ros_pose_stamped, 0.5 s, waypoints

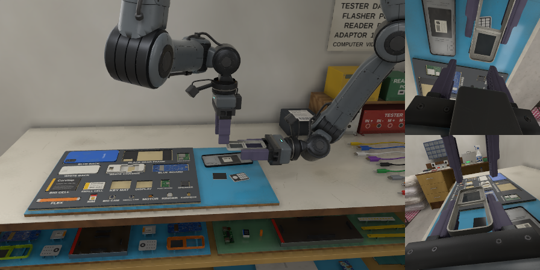R 164 -5 99, 37 93 1, 93 -37 2, 49. L 199 45 140, 0 0 -100, -93 37 0, 55. Base. Camera -499 472 499, 81 -42 -40, -46 -89 1
right_pose: {position: {x: 0.1636, y: -0.0052, z: 0.0987}, orientation: {x: -0.581, y: -0.399, z: -0.591, w: 0.392}}
right_gripper: {position: 0.0492}
left_pose: {position: {x: 0.1986, y: 0.0453, z: 0.1403}, orientation: {x: -0.561, y: 0.828, z: 0.000, w: 0.002}}
left_gripper: {position: 0.0555}
base: {forward: 0.0000, left: 0.0000, turn_left: 0.000}

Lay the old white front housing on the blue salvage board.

right_pose: {position: {x: 0.1646, y: -0.0047, z: 0.0994}, orientation: {x: -0.584, y: -0.391, z: -0.590, w: 0.397}}
right_gripper: {position: 0.0352}
left_pose: {position: {x: 0.1771, y: 0.0221, z: 0.1457}, orientation: {x: -0.561, y: 0.828, z: -0.004, w: -0.002}}
left_gripper: {position: 0.0584}
